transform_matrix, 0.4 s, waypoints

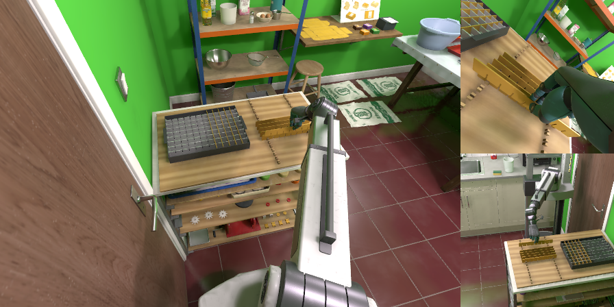R 708 -251 978, 6 1 -100, 100 7 6, 0, tips 15 40 122, 24 53 121, 6 53 123, -8 28 65, -17 31 57. Base. Head -10 50. Camera 30 157 1673, 63 -11 -77, -17 -99 0
matrix: -0.072 0.995 0.064 0.708 0.997 0.071 0.005 -0.251 0.001 0.064 -0.998 0.978; gripper: 0.000; thumb: 0.015 0.040 0.122; index: 0.024 0.053 0.121; middle: 0.006 0.053 0.123; ring: -0.008 0.028 0.065; little: -0.017 0.031 0.057
base: 0.000 0.000 0.000
head: -0.170 0.878

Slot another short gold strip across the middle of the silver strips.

matrix: 0.017 0.998 0.064 0.712 1.000 -0.017 -0.008 -0.226 -0.007 0.064 -0.998 0.998; thumb: 0.017 0.056 0.115; index: 0.022 0.047 0.118; middle: 0.006 0.044 0.118; ring: -0.008 0.029 0.062; little: -0.016 0.031 0.058
